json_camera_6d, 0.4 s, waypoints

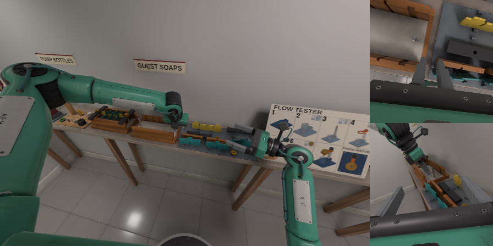R 203 46 516, -83 -30 47, 55 -52 65, 110. L -35 28 656, 6 50 86, 98 12 -14, 20. Base. Camera 1350, 0 -76 -65
{"right": {"position": [0.203, 0.046, 0.516], "rotation": [-0.048, -0.796, -0.603, 0.553, -0.524, 0.648], "gripper": 0.110}, "left": {"position": [-0.035, 0.028, 0.656], "rotation": [0.170, -0.859, 0.483, 0.984, 0.117, -0.138], "gripper": 0.020}, "base": [0.000, 0.000, 0.000]}

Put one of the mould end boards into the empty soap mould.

{"right": {"position": [0.203, 0.046, 0.516], "rotation": [-0.048, -0.796, -0.604, 0.553, -0.525, 0.647], "gripper": 0.110}, "left": {"position": [-0.019, 0.029, 0.656], "rotation": [0.546, -0.770, 0.330, 0.807, 0.377, -0.455], "gripper": 0.020}, "base": [0.000, 0.000, 0.000]}
